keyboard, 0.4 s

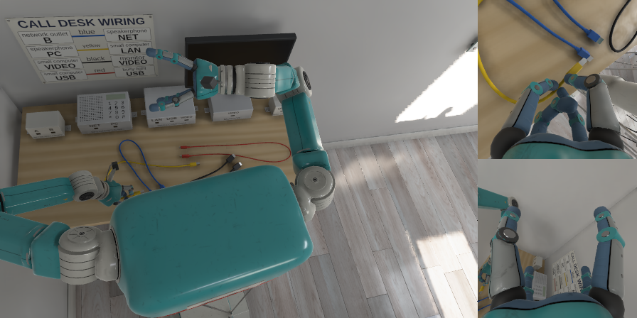R -85 567 453, -100 7 -5, -5 4 100, 126, tips 0 -73 123, 72 0 123, 0 72 123, -72 0 123. L -227 1139 391, 38 91 19, 80 -43 42, 0, tips 0 23 123, 7 0 123, 0 17 79, -8 0 123. Base. Camera 1196, 13 89 44, 99 -15 0

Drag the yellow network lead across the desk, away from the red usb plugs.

L> a39 f28 s8 q1
